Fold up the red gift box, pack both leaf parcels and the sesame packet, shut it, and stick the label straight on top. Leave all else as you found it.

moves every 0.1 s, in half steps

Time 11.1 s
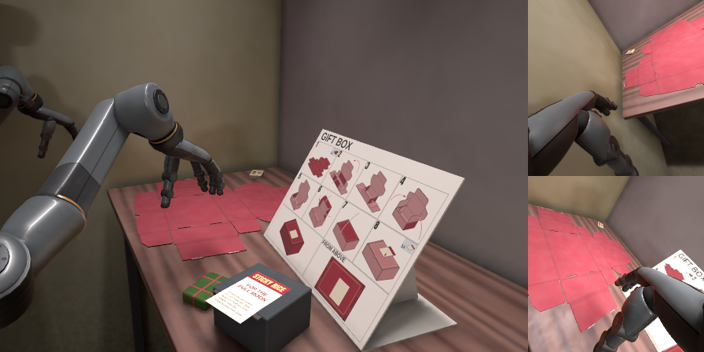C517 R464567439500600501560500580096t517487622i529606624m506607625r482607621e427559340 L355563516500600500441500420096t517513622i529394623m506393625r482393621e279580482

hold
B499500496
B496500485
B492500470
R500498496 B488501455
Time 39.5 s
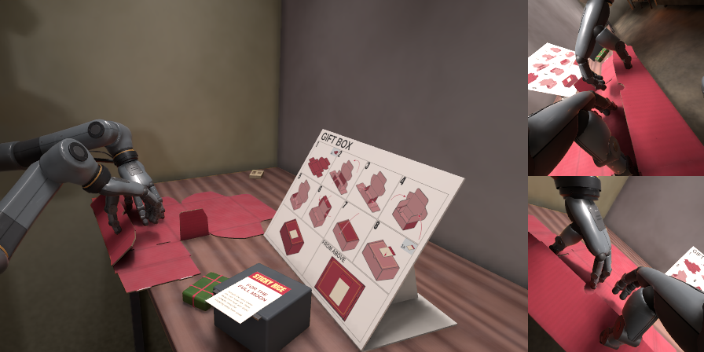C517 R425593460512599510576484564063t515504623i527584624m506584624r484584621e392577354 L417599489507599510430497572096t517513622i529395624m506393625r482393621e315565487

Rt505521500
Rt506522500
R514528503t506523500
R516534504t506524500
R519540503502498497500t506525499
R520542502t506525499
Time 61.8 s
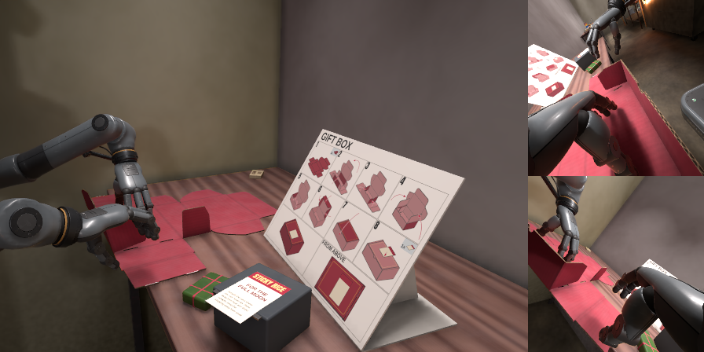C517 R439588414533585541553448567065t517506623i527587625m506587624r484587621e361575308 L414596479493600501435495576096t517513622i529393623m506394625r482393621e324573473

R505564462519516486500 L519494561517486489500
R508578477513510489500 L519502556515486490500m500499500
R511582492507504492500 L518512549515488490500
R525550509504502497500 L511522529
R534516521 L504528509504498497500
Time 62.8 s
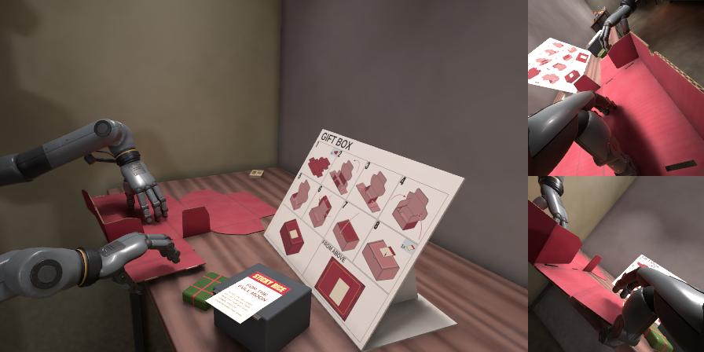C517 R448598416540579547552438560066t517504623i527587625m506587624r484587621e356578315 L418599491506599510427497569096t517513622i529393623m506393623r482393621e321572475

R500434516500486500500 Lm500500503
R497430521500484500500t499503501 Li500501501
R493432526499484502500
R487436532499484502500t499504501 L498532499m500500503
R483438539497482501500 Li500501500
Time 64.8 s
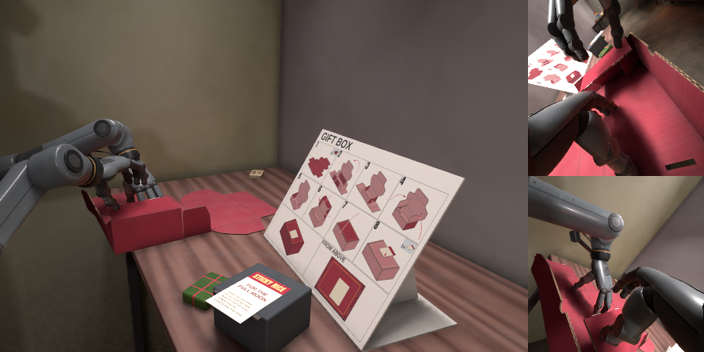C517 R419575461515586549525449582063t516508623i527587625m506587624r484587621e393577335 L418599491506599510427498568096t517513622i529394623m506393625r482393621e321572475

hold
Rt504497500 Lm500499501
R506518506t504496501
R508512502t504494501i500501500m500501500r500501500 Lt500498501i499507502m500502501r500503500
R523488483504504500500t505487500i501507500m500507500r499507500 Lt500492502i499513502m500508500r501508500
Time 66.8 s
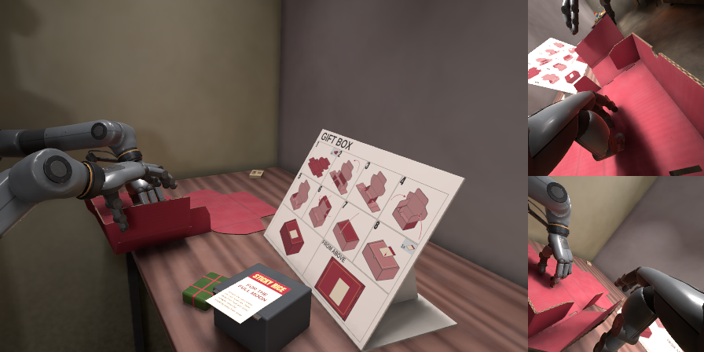C517 R442570430529585545545447572096t517487622i529605624m506607625r482607621e385574314 L420599489505600508427498569026t519458617i528402624m506430623r484420621e314556496

L491530511t502478491i497536499m500509498r500504500e496436544
R496490503495500504500 L483512518507494508500t498530509i498519501m500492503e491448534
R496488503 L481510517507494508500i499516499
R498494503497500501500 Li499506500
L494510503t499514502
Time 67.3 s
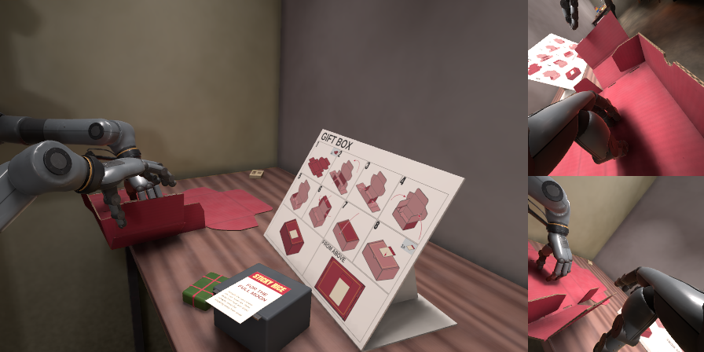C517 R441568431527586543546449573096t517487622i529605624m506607625r482607621e387573315 L418599491502599510426495567040t517480624i526424625m506424625r485424621e312545503

Li499507500
hold
hold
R499500502 L499502502500500500500
hold
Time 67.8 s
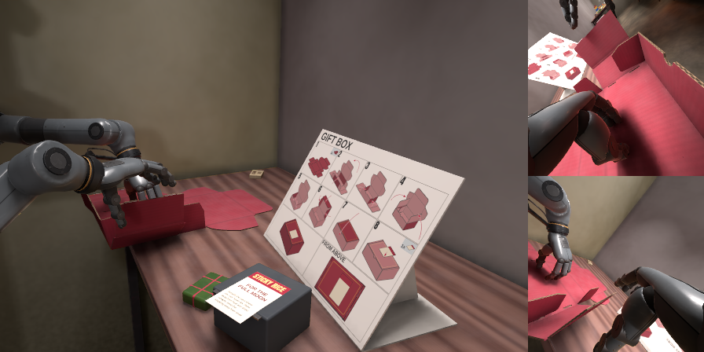C517 R441568431527586543546449573096t517487622i529605624m506607625r482607621e387573315 L418599492502599510425495566039t517482624i526429625m506424625r485424621e312545503

Li500500499
L501500498i500496500
Li500495500
hold
hold
hold
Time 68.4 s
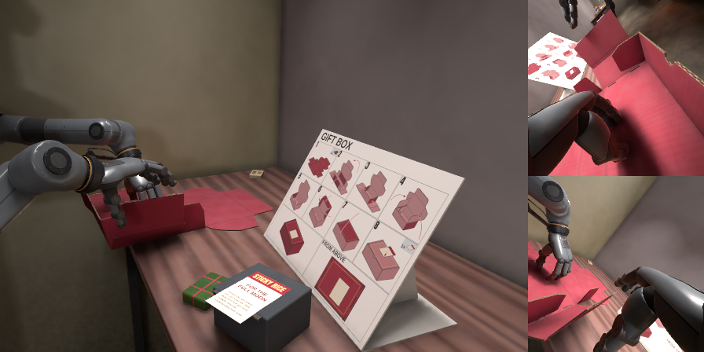C517 R441568431527586543546449573096t517487622i529605624m506607625r482607621e387573315 L418599492502599511426494567041t517482624i526425624m506424625r485424621e312545503

R496488495496498503500 L494482503499496502500
R489476491490498506500 L485466510499490502500
R481470501486498508500 L472470526498478499500
R498500499500500500500 L498500499500500500500
R507512499 L500498500
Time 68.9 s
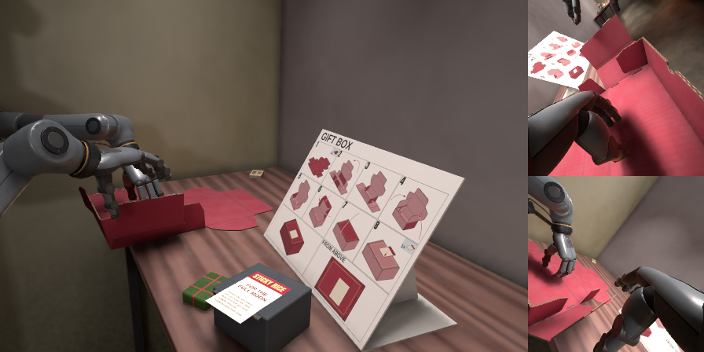C517 R439564430524589539547454575096t517487622i529605624m506607625r482607621e391571315 L417595492501599510423494564042t517482624i526425624m506424625r485424621e311544504

hold
L500500500
hold
hold
hold
L499500502
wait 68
L500500500e503532481
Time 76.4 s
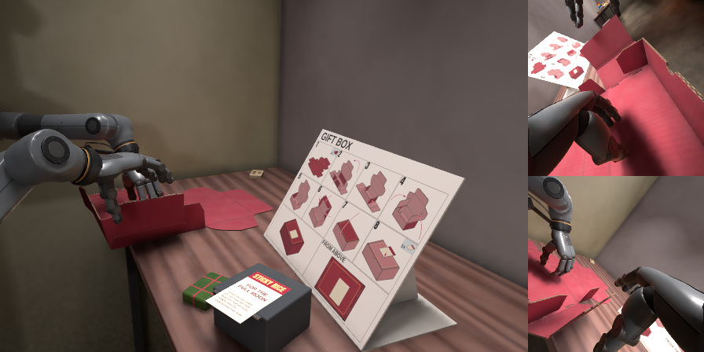C517 R440565429525588540547453575096t517487622i529605624m506607625r482607621e390572314 L417595492501599510424494564042t517482624i526425624m506424625r485424621e311544504

Le505562462
L500502500e510568453
Le515564449
Le519562444
Le523558442
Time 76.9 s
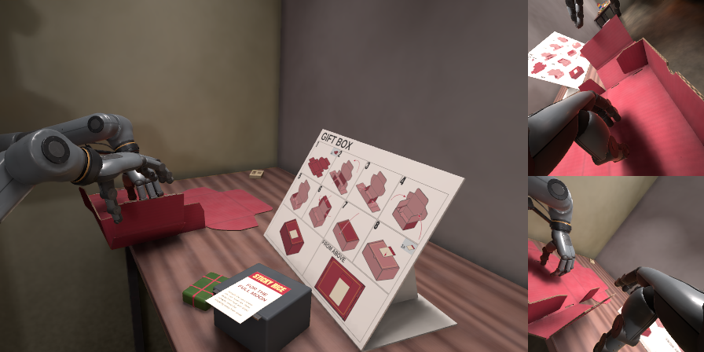C517 R440566429525588540547453575096t517487622i529605624m506607625r482607621e390571314 L417595492501599510423495564042t517482624i526425624m506424625r485424621e314561491

Le528552438
L501500498e531544435
Le536538431
Le541530431
L498500499e531520449
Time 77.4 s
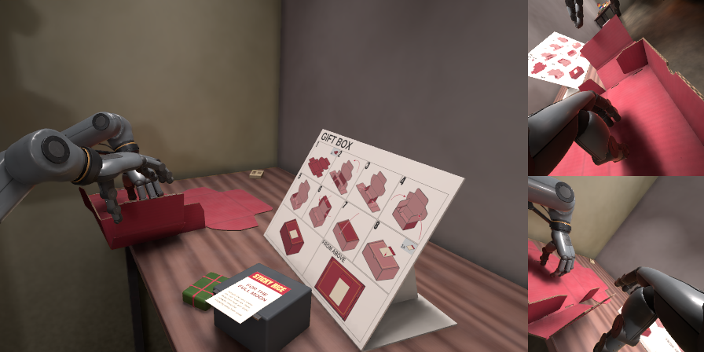C517 R440565429525588540547453575096t517487622i529605624m506607625r482607621e390571314 L417595492502599510423495564042t517482624i526425624m506424625r485424621e323573473

Le514508478
L500500500
hold
hold
hold
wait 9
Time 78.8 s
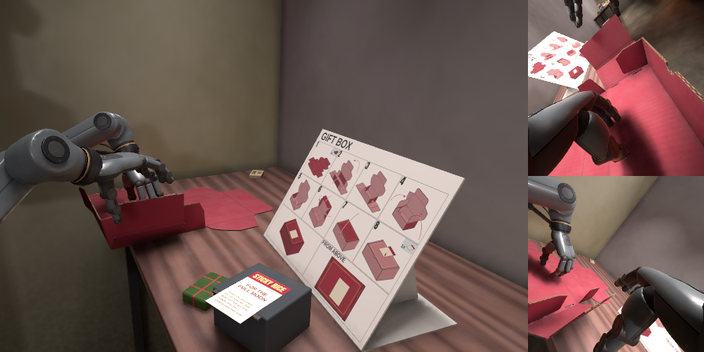C517 R440565430525588540547453575096t517487622i529605624m506607625r482607621e390572314 L417595492501599510423494564042t517482624i526425624m506424625r485424621e324574470

hold
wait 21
R493486501497500501500 L506512497492506498500
R486474504494500503500 L511524492487510495500
R483470506493500505500 L509532496490508497500
R484474507493500505500 L505532498
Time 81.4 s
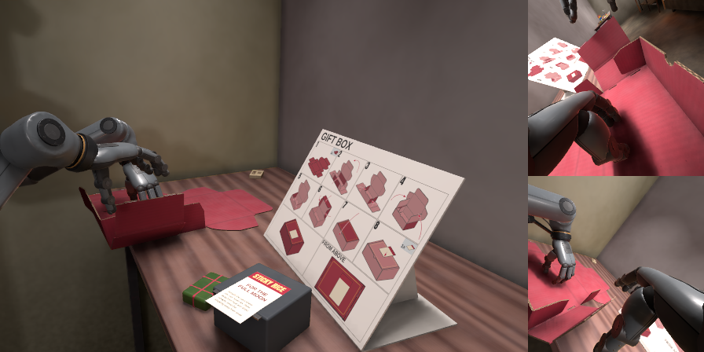C517 R437560430523590537548457577096t517487622i529605624m506607625r482607621e394571317 L419599491504600504427500568042t518483624i526425624m506424625r485424621e325573470

R485486519493500505500 L509524491500502500500
R489502537490500506500 L519524483
R493510546490500506500 L526524478497504501500i500496501
R494510547489500508500 L530524475497504501500t500492500
R495508543489500508500 L531522474497504501500t500488499i501492502
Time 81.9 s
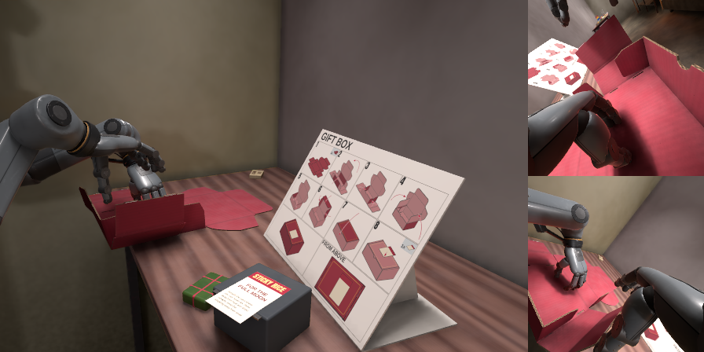C517 R433560439518594529550466580096t517487622i529605624m506607625r482607621e402570329 L423599488504600505428499569047t516491624i526431623m506426624r485424621e329572470

R493508542489500508500 L529520473498504499500t500486499i501489502
R490510547490498506500 L520512481t501485499i501488502
R487510552490496506500 L510500490t502487499i501486502m500497500
R486510554492496507500 L502490497t502491499i501486502m500498500
R484510550492496507500 L500482500t501501500m500499500
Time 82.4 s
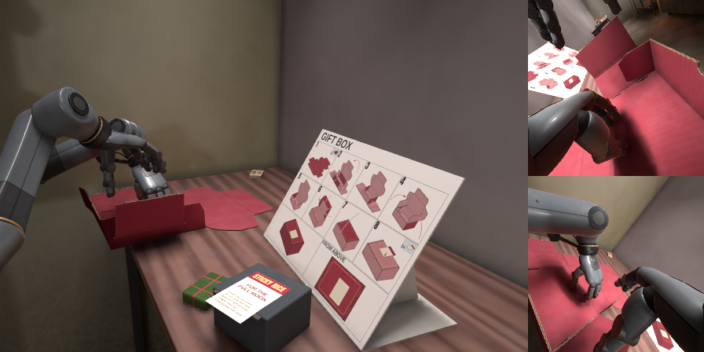C517 R429563453511598519550478584096t517487622i529605624m506607625r482607621e407569344 L427598484504600504429500571039t517475623i527417625m506423625r485424621e332572469

R485504531 L497484501t500506501i500502500m500501500
L497492501i499507499
hold
R501500498500498500500 Lt500502500
Li500502500
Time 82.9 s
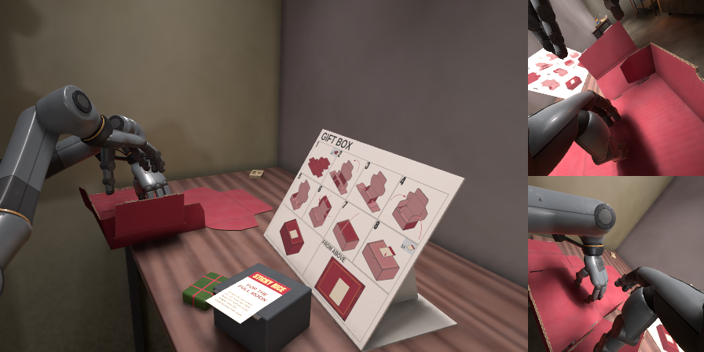C517 R427563455510598518549480585096t517487622i529605624m506607625r482607621e408568348 L427596484504600504429500571042t517482624i526423625m506424625r485424621e331571470

hold
hold
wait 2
L500498500
hold
hold
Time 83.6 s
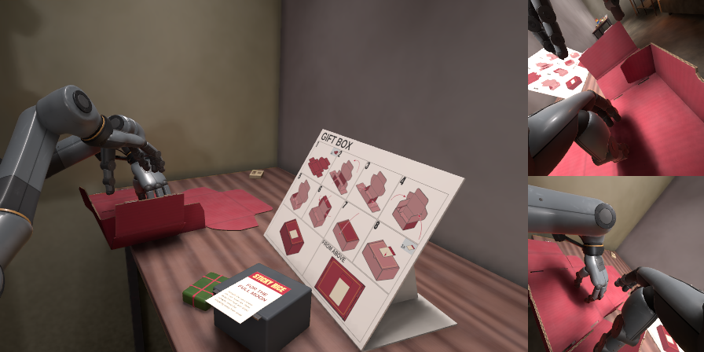C517 R427563455510598518549479585096t517487622i529605624m506607625r482607621e408568348 L427596484504600504429500571042t517482623i526424625m506424625r485424621e331571470

hold
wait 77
B495500500
B484500500
B474500500
B474500500
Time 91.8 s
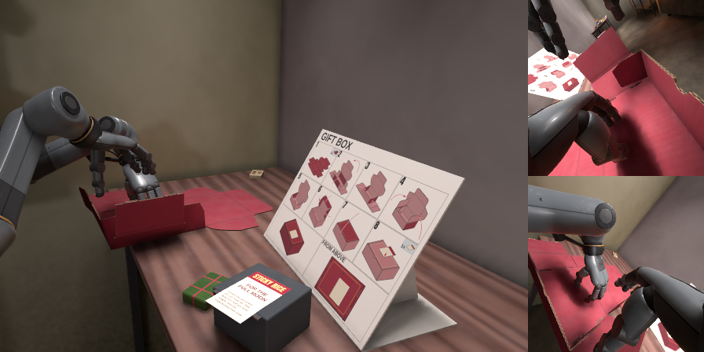C517 R423564452510598517549480585096t517487622i529605624m506607625r482607621e403568345 L422597482504600504429500571042t517482623i526424625m506424625r485424621e326571466

R495496497 B485500500
hold
hold
L505506503
hold
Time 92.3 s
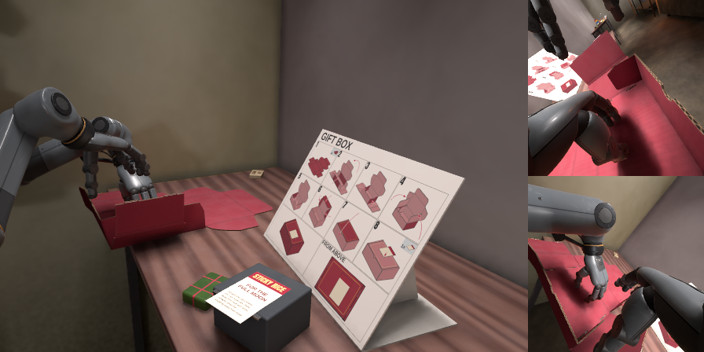C517 R419564450510598518549480585096t517487622i529605624m506607625r482607621e400568343 L419597480504600504429500571042t517482623i526424625m506424625r485424621e323571464

hold
hold
hold
hold
hold
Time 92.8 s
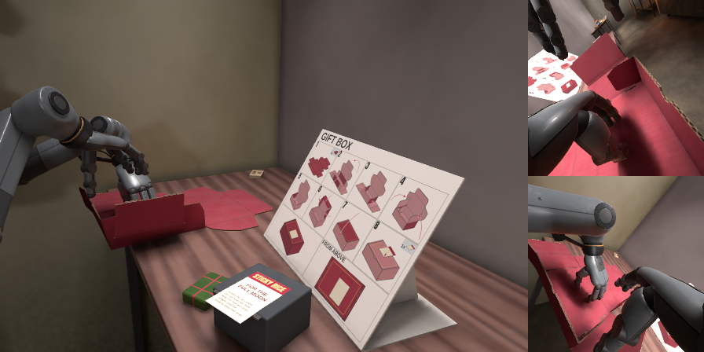C517 R419564450510598518549480585096t517487622i529605624m506607625r482607621e400568343 L418596479504600504429500571042t517482623i526424625m506424625r485424621e323571464

hold
hold
hold
hold
hold
hold
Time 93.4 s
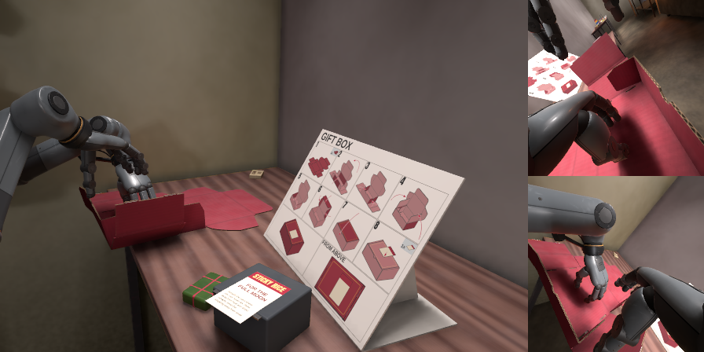C517 R419564450510598518548479585096t517487622i529605624m506607625r482607621e400568343 L418596479504600504429500571042t517482623i526424625m506424625r485424621e323571464

hold
hold
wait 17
R500504512499498502500 L498498524497486496500
R501508523497498501500 L496496548495470493500
R500510530497496501500 L497494560496466491500
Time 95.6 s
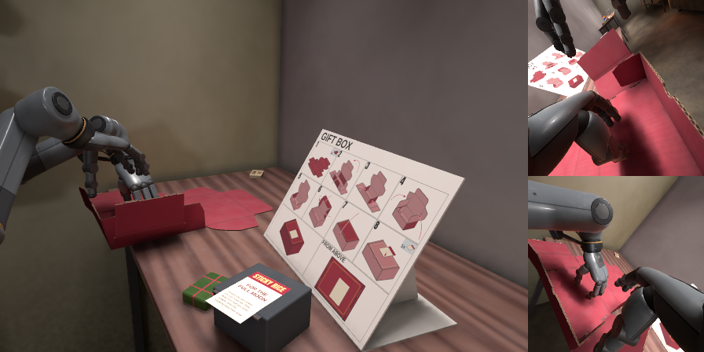C517 R419565452510598517548481586096t517487622i529605624m506607625r482607621e400567345 L418596484506600503422503563042t517482623i526424625m506424625r485424621e321572464

R500510530496496503500 L498494558496466491500
R501510528496496503500 L497494555495466493500
R501508528497496501500 L498494554495466493500
R501508528497496501500 L496496557496464491500
R501508528496496503500 L496496557496466491500
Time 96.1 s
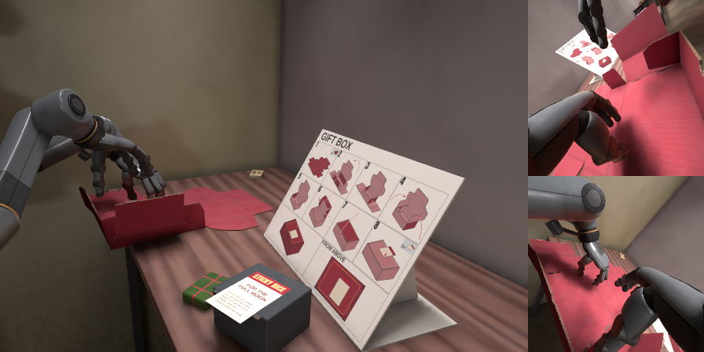C517 R419567460508599514545484588096t517487622i529605624m506607625r482607621e402565352 L417594500514599501407513534042t517482623i526424625m506424625r485424621e318573464

R501510528496498503500 L497494555495466493500
R502510526497498501500 L498494554495466493500
R501510528497496501500 L497496555496466491500
R501508528496496503500 L497494555498466492500e486500508
R501510528496496503500 L496494557498466492500e487500511
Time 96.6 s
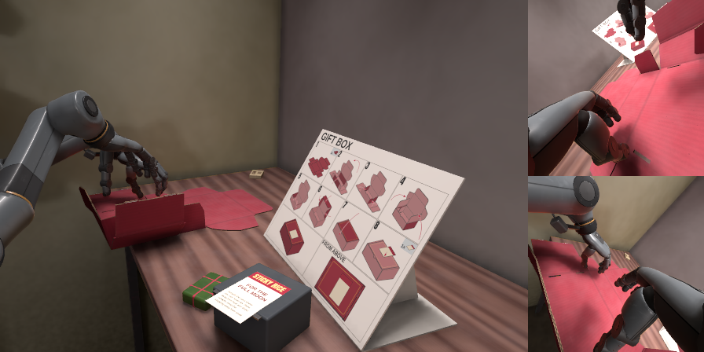C517 R419570468505599510542489590096t517487622i529605624m506607625r482607621e402562358 L417593515521598502402521502042t517482623i526424625m506424625r485424621e316574464

R501510528497496501500 L496496557498466492500
R501510528497496501500 L495498559499466490500
R502508526497498501500 L495498559502466488500
R501508528496498503500 L491498561505466487500
R501508528496496503500 L488500562504468489500e497502498
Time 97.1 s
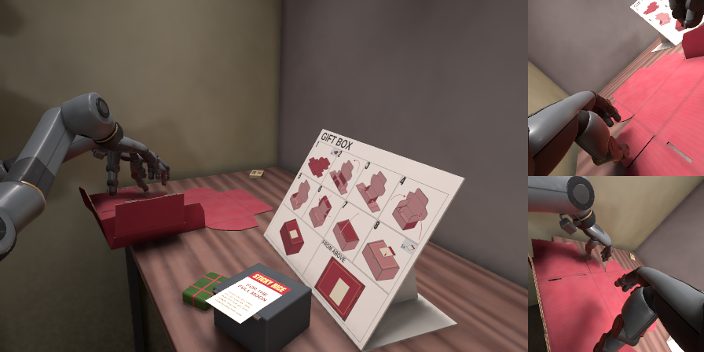C517 R419573475503600507540493592096t517487622i529605624m506607625r482607621e403559365 L415592532529595510409530471042t517482623i526424625m506424625r485424621e316574463

R501510528e511478517 L491508561506468490500e490500506
R500510525497496501500e521472512 L493516553506472490500
R501506514e515480506 L496514528504484493500
L500504509
hold
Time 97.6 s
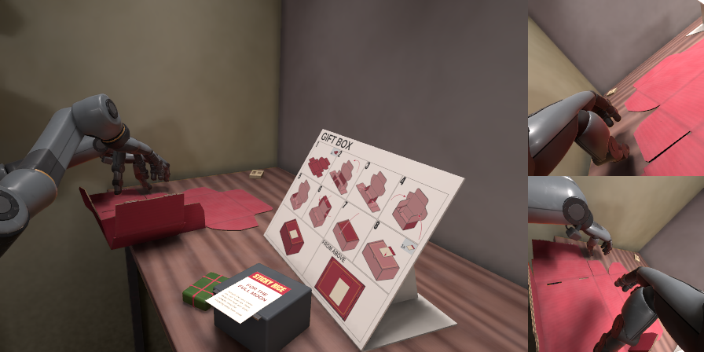C517 R419575480502600504537495593096t517487622i529605624m506607625r482607621e406555369 L414594543533593518419538455042t517482623i526424625m506424625r485424621e316574464

hold
hold
hold
hold
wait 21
L500516500
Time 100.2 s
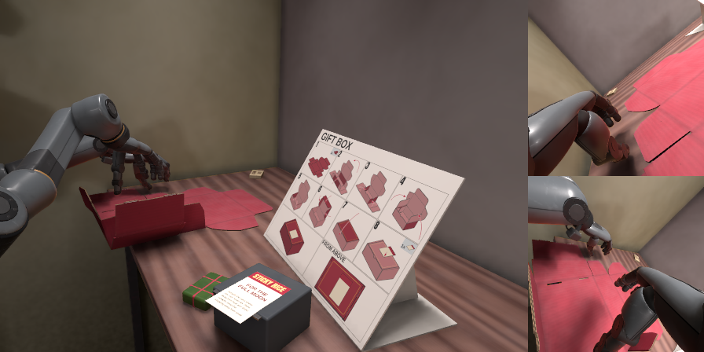C517 R419575480502600505537495593096t517487622i529605624m506607625r482607621e406555369 L414594543533593518419538455042t517482623i526424625m506424625r485424621e316574464

L502530497
L510522485e495504497
L517508473e491502500
L521508466e495504493
L522506464t501503501e498504492
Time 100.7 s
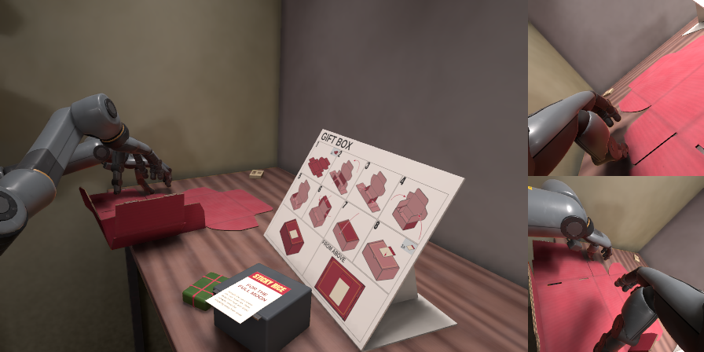C517 R419574480502600505537495593096t517487622i529605624m506607625r482607621e406555369 L417597539533593519419538455039t516480623i526424625m506424625r485424621e315575463

L523506462e496504495
L521506466t502504501e499504493
L513508480t502505501e502504492
L506508490e503502495
L502508497e499500497
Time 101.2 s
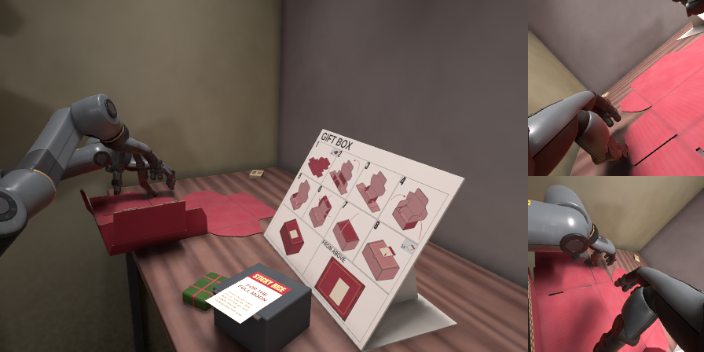C517 R419574480502600505537495593096t517487622i529605624m506607625r482607621e406555369 L421597532533593519419538455040t516480624i526424625m506424625r485424621e315576462

L501508498t503505500e499500497
Lt503506500e501502498
hold
R502500501 Lt503506501
Lt503506501
hold
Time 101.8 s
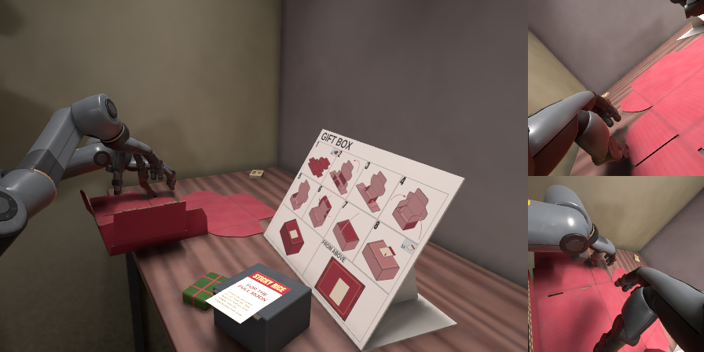C517 R419575480502600505537495593096t517487622i529605624m506607625r482607621e406555369 L421597532533593519419538456041t517481623i526424625m506424625r485424621e315576462

hold
hold
Lt502506501
hold
hold
hold
Lt502507500
hold
hold
hold
hold
hold
hold
hold
hold
Lt502507501
hold
hold
hold
Lt501507501
hold
hold
hold
hold
hold
Lt501507500
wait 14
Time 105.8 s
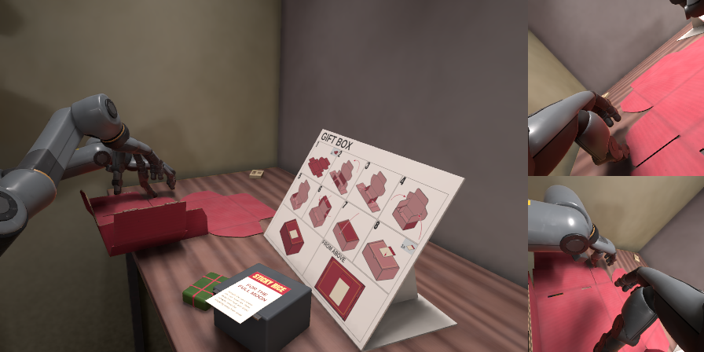C517 R419574480502600505537495593096t517487622i529605624m506607625r482607621e406555369 L421597532533592519419538455042t517482624i526424625m506424625r485424621e315576462

R502516488 L477484496499498502500t500506500
R503530474499502502500 L452464492498498503500
R502536467 L428468481498498503500t499500500
R500534468497502501500 L412492465495498504500t500496500
R500536470497502501500 L404506458495498504500t500495500
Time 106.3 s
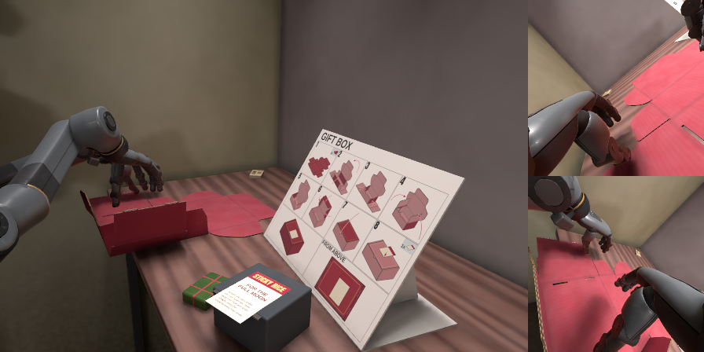C517 R420582474502600504538496592096t517487622i529605624m506607625r482607621e405559362 L407592528530594517419535453046t517487624i526424625m506424625r485424621e304579458

R501540478496502503500 L404510458497496505500t500496500
R497544485494502503500 L407510458497496505500
R495546493492500502500 L406510455496498507500
R493546496491500504500 L403508456496498507500
R492540498491500504500 L412508460494498506500
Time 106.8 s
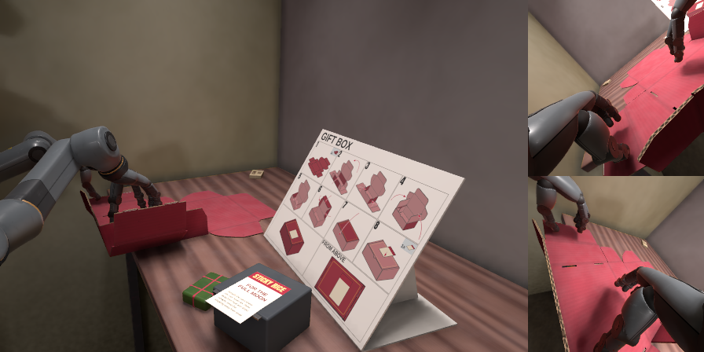C517 R419592470500600499539501592096t517487622i529605624m506607625r482607621e403562360 L383594517526595516419530451042t517483624i526424625m506424625r485424621e282582444

R495526497 L445506476
L480502491499500502500
hold
hold
hold
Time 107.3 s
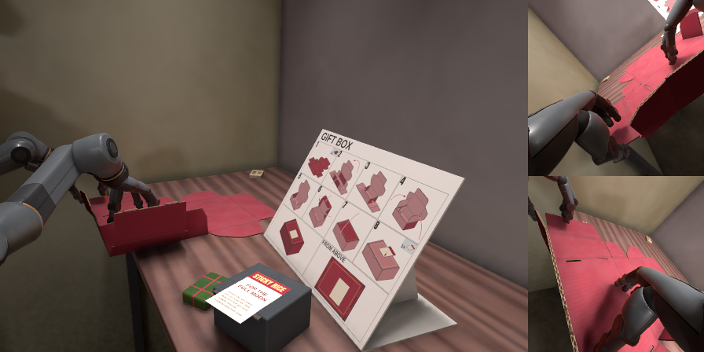C517 R418597470498600495539505592096t517487622i529605624m506607625r482607621e402562360 L374595513524596515418528449042t517483624i526425625m506424625r485424621e277582440

hold
hold
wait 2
R498498499
R498500499 L497500498
R500506500 L478506486502494497500e469492483
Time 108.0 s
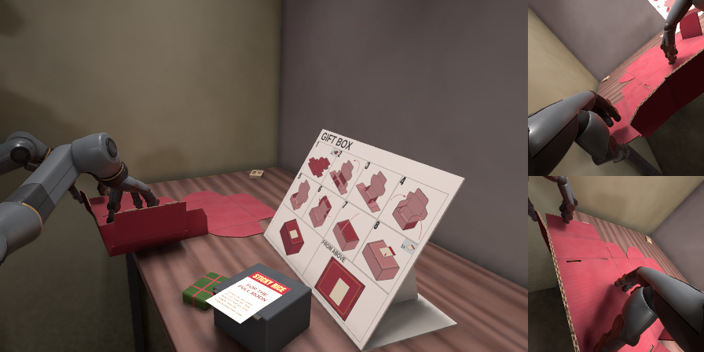C517 R418597470498600495539505592096t517487622i529605624m506607625r482607621e402562360 L373595512524596515419528449042t517483624i526424625m506424625r485424621e276582440

R500514500497500501500 L457510470504488493500e434482463
R500516500 L447512459507488492500e425476449
R500516500497500501500 L448512457507488492500e434474438
R500518500 L463512455505486491500e455478429
R500524500496500503500 L482514451505486491500e477482426
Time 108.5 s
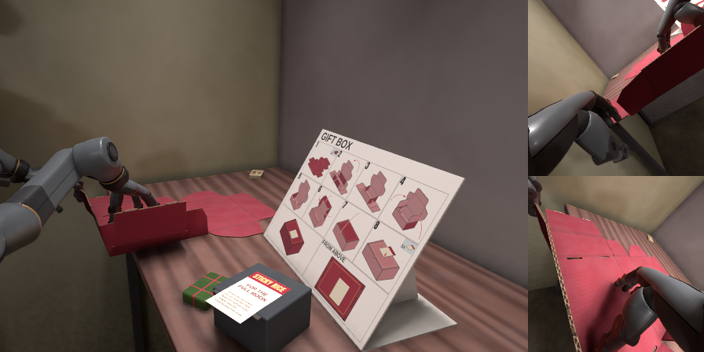C517 R418599470499600495539505592096t517487622i529605624m506606624r482607621e401562361 L361598501529593524428537441042t517483624i526424625m506424625r485424621e260576426

R500530500 L509514448507486492500e498490433
R500536500493500505500 L530512450506488494500e514496446
R501536498 L528508470e515500469
L514506492501498498500e505502491
Rm500503502 Le499502502
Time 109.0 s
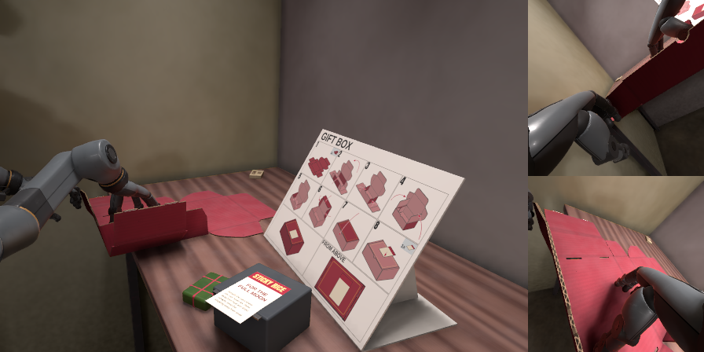C517 R418600470500600497539503592096t517487622i529605624m506605623r482607621e401563361 L365600492531590529435543437042t517483624i526425625m506424625r485424621e262575414

hold
Rm500504503
Rm500505503
L503504506
Rm500506502 L506506510
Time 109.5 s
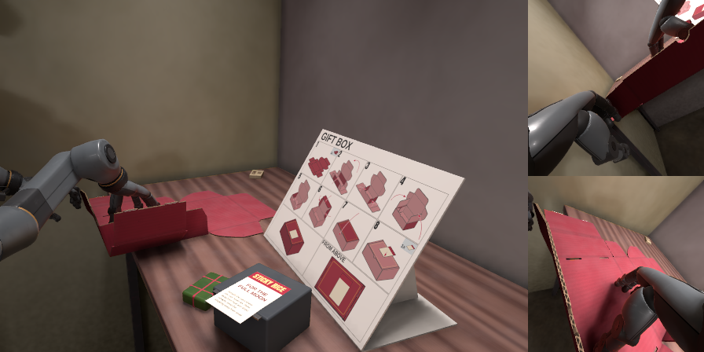C517 R418600470500600498540502592096t517487622i529605624m506605625r482607621e401563360 L365600493531590529435543438042t517483624i526425625m506424625r485424621e262575414

hold
Rm500507501
hold
Rm500508500
hold
Rm500509499
hold
Rm500510499
hold
hold
Rm500510499
hold
Rm500511499
hold
Rm500511499
hold
Rm500512499
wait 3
Rm500512499
hold
Rm500513498
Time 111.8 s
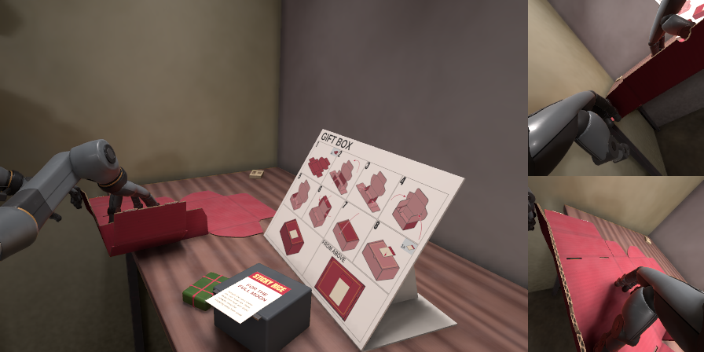C517 R418600470500600497540502592096t517487622i529605624m506606625r482607621e401563360 L365600493531590529435543438042t517483624i526425625m506424625r485424621e262575415

hold
hold
Rm500508500
Rm500504501
Ri500501499m500503501 L504504505
R501532498m500501501 L514506512501498498500e509504505
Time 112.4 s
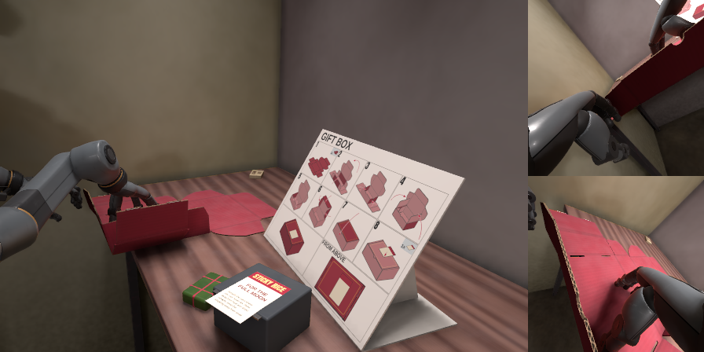C517 R418600470500600498540502592096t517487621i529604624m506614623r482607621e401563360 L365600493531590530435543437042t517483624i526425625m506424625r485424621e262575415

R500534496m500500501 L528506520505494496500e518510512
Rm500499502 L537504525507494495500e524514518
Ri500504499m500497503 L539502524506494494500e524516523
Rm500495503 L540502522e519516540
Ri500504498m500494503 L542500519498500503500e512514564
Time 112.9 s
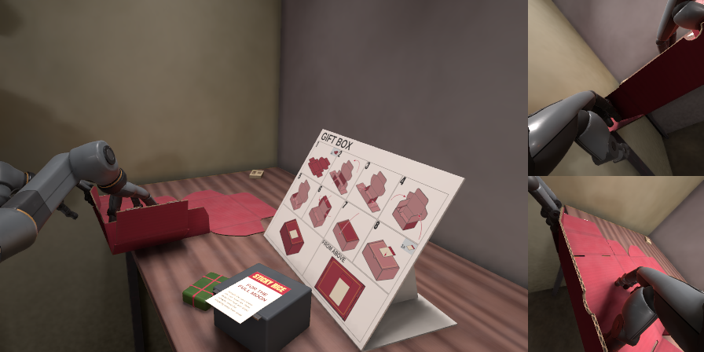C517 R418600470500600498540502592096t517487622i529606624m506615623r482607621e401564360 L373600498534587535440549437042t517483624i526425625m506424625r485424621e267579421

Ri500501500m500492503 L543496513491504509500i500499500e512512582
Rm500491503 L544492506487504511500i500498500e523510579
Rm500490503 L533494502490504510500
Rm500489503 Li500497500
Rm500488503 L506502501
